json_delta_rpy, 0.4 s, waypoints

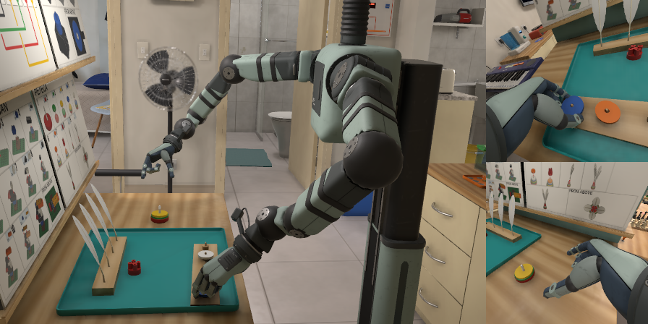R 568 -221 903, -15 69 -71, 98 21 -1, 52, tips 13 -5 105, 13 84 105, 5 37 62, -8 34 55. L 380 325 828, 32 -31 -90, -70 -71 0, 22, tips 13 -15 104, 13 -62 105, 6 -37 58, -8 -34 52. Base. Camera 325 1257 1364, -1 -96 -27, -100 0 4

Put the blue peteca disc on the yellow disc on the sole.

{"right": {"position": {"x": -0.3, "y": 0.0, "z": -0.1}, "rotation": {"roll": 0.1, "pitch": 0.0, "yaw": 0.0}, "thumb": {"thumb_x": 0.1, "thumb_y": -0.7, "thumb_z": 0.0}, "index": {"index_x": 0.1, "index_y": -0.1, "index_z": 0.0}, "middle": {"middle_x": 0.0, "middle_y": 0.1, "middle_z": -0.3}, "ring": {"ring_x": 0.0, "ring_y": -0.2, "ring_z": -0.3}}, "left": {"position": {"x": 0.0, "y": -2.0, "z": 10.0}, "rotation": {"roll": 0.0, "pitch": 0.0, "yaw": -0.7}, "grip": 0.08, "thumb": {"thumb_x": 0.4, "thumb_y": -11.7, "thumb_z": -1.9}, "index": {"index_x": 1.1, "index_y": 11.7, "index_z": -2.0}, "middle": {"middle_x": 0.0, "middle_y": 0.0, "middle_z": -4.0}, "ring": {"ring_x": 0.0, "ring_y": 0.0, "ring_z": -3.0}}, "base": {"forward": -0.1, "left": -0.3, "turn_left": 0.0}}
